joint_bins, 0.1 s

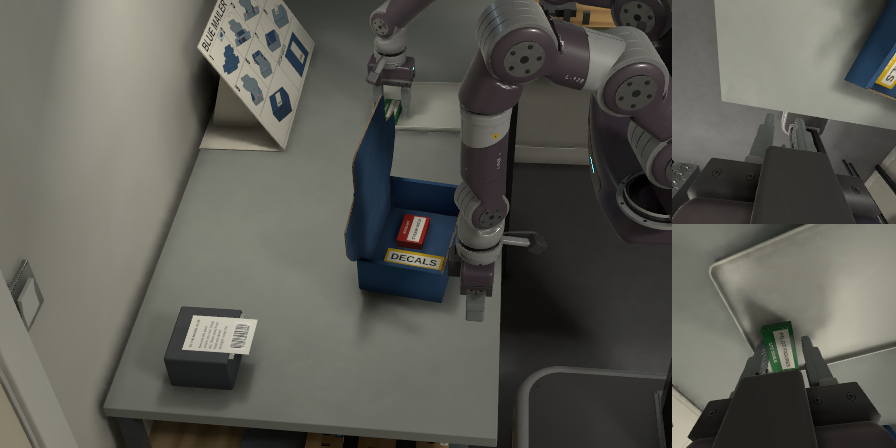R joints 26 85 0 52 0 43 71, 534 -422 27, 0 1 -100, -99 13 0, 49. L joints 14 34 19 127 13 -1 -27, 328 254 142, 1 1 -100, 0 -100 -1, 28. Torso joints 813. Base. Camera 321 1311 1321, 15 -71 -68, -99 -14 -7

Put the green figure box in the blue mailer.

128 130 127 126 128 129 128 132 128 128 128 128 128 128 128 76 128 128 128 128
